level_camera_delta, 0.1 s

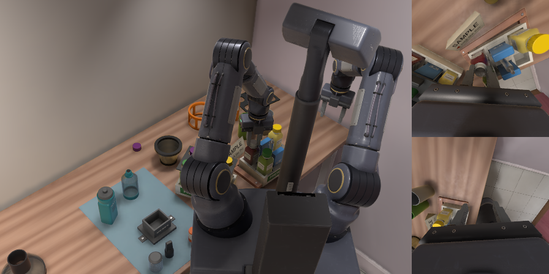R 507 1131 1335, 0 100 0, 88 0 -48, 58. L 216 1192 1250, 0 100 0, 99 0 13, 26. Base. Camera 2092, 2 68 73, 100 -4 0

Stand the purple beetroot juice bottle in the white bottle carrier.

R500500500 L500500500500501500532 B500500500
